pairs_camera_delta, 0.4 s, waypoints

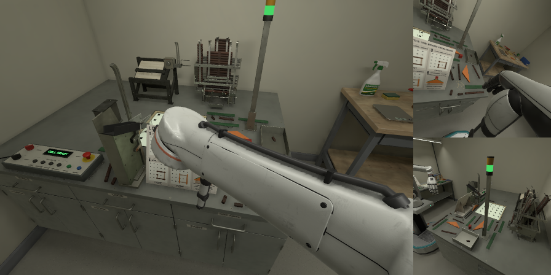R 47 140 554, 0 79 61, 75 -40 52, 136, tips 21 -15 175, 30 148 177, 6 149 178, -18 150 173, -40 147 146. Base. Head 4 38. Camera 1585, 0 -79 -61

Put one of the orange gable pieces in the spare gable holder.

position x=+0 y=+0 z=+0 thumb thumb_x=+0 thumb_y=+0 thumb_z=+0 index index_x=+0 index_y=+0 index_z=+0 middle middle_x=+0 middle_y=+0 middle_z=+0 ring ring_x=+0 ring_y=+0 ring_z=+0 little little_x=+0 little_y=+0 little_z=+0 | base forward=+64 left=+112 turn_left=-2.7
